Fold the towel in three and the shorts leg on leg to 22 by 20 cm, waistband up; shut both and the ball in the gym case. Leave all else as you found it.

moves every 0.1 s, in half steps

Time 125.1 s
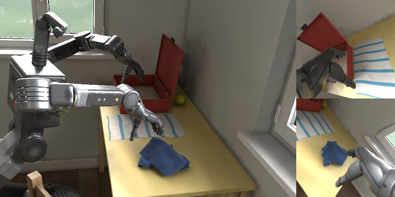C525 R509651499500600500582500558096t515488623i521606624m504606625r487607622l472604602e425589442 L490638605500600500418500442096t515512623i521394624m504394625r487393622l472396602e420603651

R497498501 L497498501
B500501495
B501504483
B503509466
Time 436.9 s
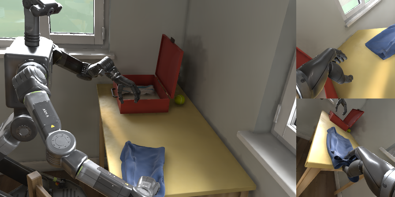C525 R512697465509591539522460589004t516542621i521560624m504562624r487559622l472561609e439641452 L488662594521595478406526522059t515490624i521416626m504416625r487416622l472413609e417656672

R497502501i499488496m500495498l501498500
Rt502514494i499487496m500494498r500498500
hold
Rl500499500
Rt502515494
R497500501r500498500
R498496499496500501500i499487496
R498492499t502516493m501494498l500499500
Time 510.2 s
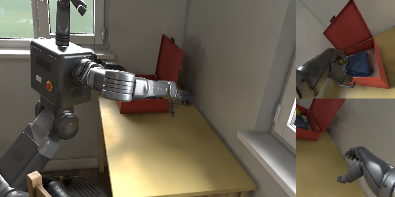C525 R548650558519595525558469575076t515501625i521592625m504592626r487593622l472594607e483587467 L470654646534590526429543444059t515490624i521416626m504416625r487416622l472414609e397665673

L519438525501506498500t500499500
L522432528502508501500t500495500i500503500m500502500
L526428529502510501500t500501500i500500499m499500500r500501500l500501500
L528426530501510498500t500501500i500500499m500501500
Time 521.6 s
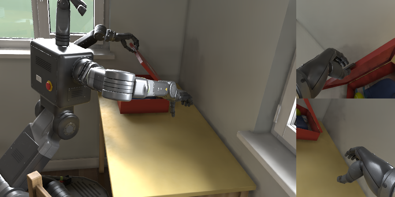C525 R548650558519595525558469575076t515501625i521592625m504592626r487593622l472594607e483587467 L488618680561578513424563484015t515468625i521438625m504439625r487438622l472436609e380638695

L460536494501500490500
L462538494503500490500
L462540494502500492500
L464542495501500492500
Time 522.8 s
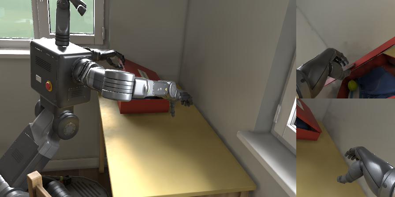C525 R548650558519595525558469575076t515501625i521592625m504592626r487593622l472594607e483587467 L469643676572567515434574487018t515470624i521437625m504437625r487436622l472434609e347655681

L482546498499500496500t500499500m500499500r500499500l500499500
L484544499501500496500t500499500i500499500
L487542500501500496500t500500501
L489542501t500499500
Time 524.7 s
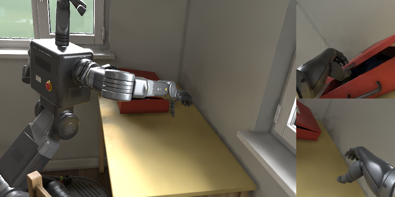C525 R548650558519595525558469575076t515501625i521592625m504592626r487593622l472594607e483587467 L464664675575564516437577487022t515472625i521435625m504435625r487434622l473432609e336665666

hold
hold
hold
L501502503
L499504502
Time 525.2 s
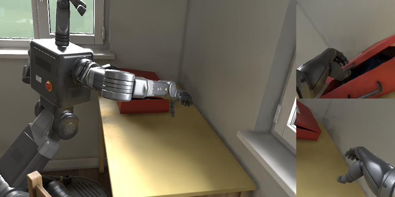C525 R548650558519595525558469575076t515501625i521592625m504592626r487593622l472594607e483587467 L464664675575564516437577487021t515472625i521435625m504435625r487434622l473432609e336665666

L499508502
L499510502
L499510502
L499510502
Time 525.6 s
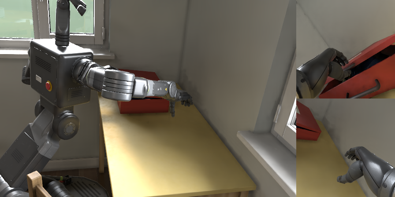C525 R548650558519595525558469575076t515501625i521592625m504592626r487593622l472594607e483587467 L464666675575564516437577487021t515471625i521435625m504435625r487434622l473432609e336666665

L499510502
L499510502t501499499
L499508502
L499508502
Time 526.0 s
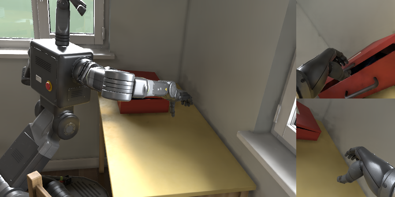C525 R548650558519595525558469575076t515501625i521592625m504592626r487593622l472594607e483587467 L464668675575564516437577487021t515472624i521435625m504435625r487434622l473432609e335666664

L499510502t500499500
L499510502
L499508502
L499508502t500499500
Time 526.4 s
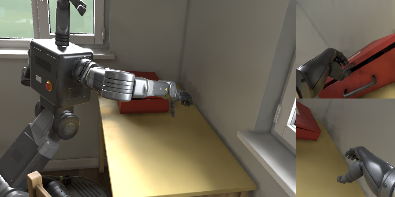C525 R548650558519595525558469575076t515501625i521592625m504592626r487593622l472594607e483587467 L464670675575564516437577487022t515472624i521435625m504435625r487434622l473432609e335667662

L499510502
L499510502
L497510501
L497508501
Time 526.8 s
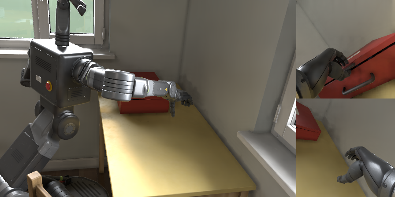C525 R548650558519595525558469575076t515501625i521592625m504592626r487593622l472594607e483587467 L464672675575564516437577487022t515472624i521435625m504435625r487434622l473432609e335668661

L499510502
L499508502
L499510502t500498500
L499510502
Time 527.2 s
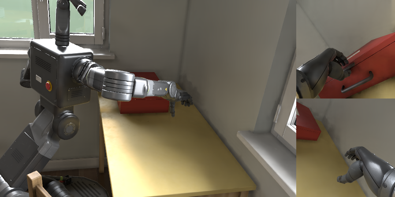C525 R548650558519595525558469575076t515501625i521592625m504592626r487593622l472594607e483587467 L463674675575564516437577487022t515471624i521435625m504434625r487434622l473432609e335669660

L499512502
L499514502t499500500
L501500503500500500500t500501500
L503498503499500502500i500501500
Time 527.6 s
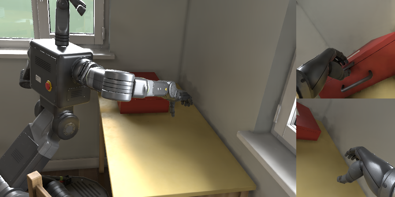C525 R548650558519595525558469575076t515501625i521592625m504592626r487593622l472594607e483587467 L463674675576563516438577487023t515471624i521434625m504433626r487434622l473432609e334669659

hold
Li500501500m500502499
hold
hold
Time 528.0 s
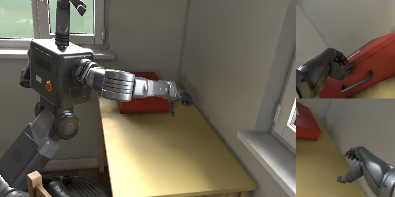C525 R548650558519595525558469575076t515501625i521592625m504592626r487593622l472594607e483587467 L463674675575564516437577488022t515472624i521434625m504434625r487434622l473432609e335669660

L496502501497500501500t500503500i500498500m501499500r500498500l500498500
L491500501i501497500m501498500r500497500l500497500
L487498500t500507500i501492500m501493500r500493500l500493500
L483496501t500502500i500497500m500497500r500498500l500498500
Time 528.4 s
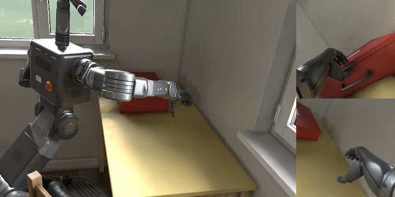C525 R548650558519595525558469575076t515501625i521592625m504592626r487593622l472594607e483587467 L462674674575564515437576487032t515477624i522429625m505429625r487429622l473427609e333668660

L480496502497498501500t500506500i499494500m499494500r500494500l500494500
L478496503t500503500i499499500m499498500r500498500l500498500
L475492507499500502500t500508500i500494500m500493500r500493500l500493500
L474490509t500502500i500499500m500498500r500499500l500498500
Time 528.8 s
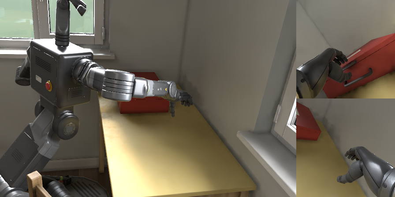C525 R548650558519595525558469575076t515501625i521592625m504592626r487593622l472594607e483587467 L457673675574565515436576486040t515481624i521425625m504425625r487425622l473423610e329665659

L475488513t500506500i500494500m500494500r500494500l500494500
L479488514499500502500t500502500i500498500m500499500r500498500l500498500
L482486515499500504500t500507500i500493500m500494500r500493499l500493500
L487484515499500504500t500502500i500498500m500499500r500498499l500499500
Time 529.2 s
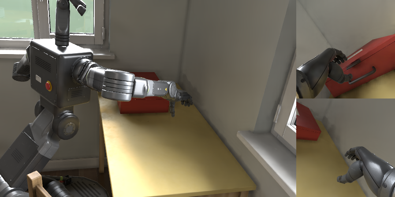C525 R548650558519595525558469575076t515501625i521592625m504592626r487593622l472594607e483587467 L453670677573566515435575486051t515486624i521420626m504420625r487420622l473417610e324660661

L487484515499500504500t500506500i500494500m500494500r500494500l500495499
L487484515499500504500t500502500i500498500m500498500r500498500l500499499
L487480515498500506500t500507500i500494500m500493500r500493500l500496500
L489478515498500506500t500502500i500498500m500498500r500498500
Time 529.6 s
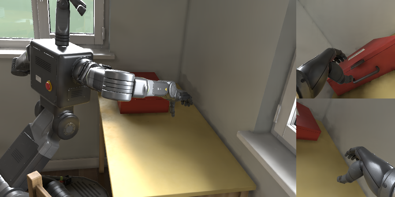C525 R548650558519595525558469575076t515501625i521592625m504592626r487593622l472594607e483587467 L450667680571569514433572485064t515492625i521414626m504414625r487413622l472412609e322653665

L488476517498500506500t500506500i500494500m500494500r500494500l500495499
L490476518498500506500t500503500i500497500m500497500r500498500l500497499
L493476517498500506500t500506500i500495500m500495500r500495500l500495498
L495474515498500506500t501503500r500497500l500497499
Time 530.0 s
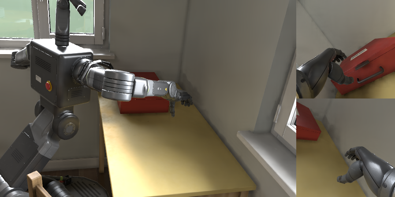C525 R548650558519595525558469575076t515501625i521592625m504592626r487593622l472594607e483587467 L448662683568572514430570484074t515498625i521409626m504409625r487408622l473408608e320645670

L496476513500500506500t501504500i500497500m500496500r500496500l500497499
L496478513500500506500i500498500l500497499
L498484512t500502500
L499488510499500504500
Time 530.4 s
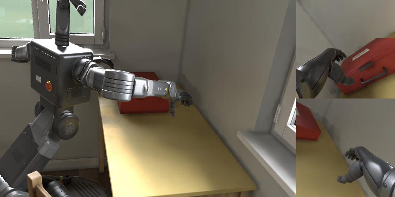C525 R548650558519595525558469575076t515501625i521592625m504592626r487593622l472594607e483587467 L447658685566574513428567484079t515501625i521406626m504406625r487405622l472405607e319637674

L500494506
hold
hold
hold
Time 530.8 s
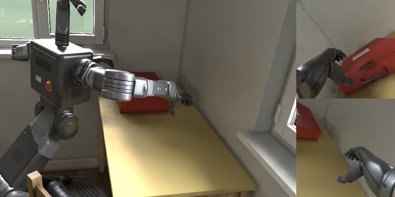C525 R548650558519595525558469575076t515501625i521592625m504592626r487593622l472594607e483587467 L447657685565575513427566484079t515501625i521406626m504406625r487405622l472405607e320635675

hold
hold
hold
hold
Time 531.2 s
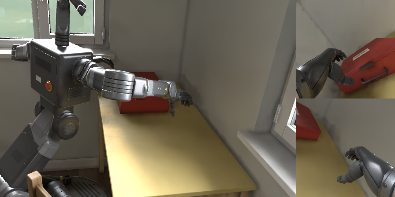C525 R548650558519595525558469575076t515501625i521592625m504592626r487593622l472594607e483587467 L447657685565575513427566484079t515501625i521406626m504406625r487405622l472405607e320635675

done
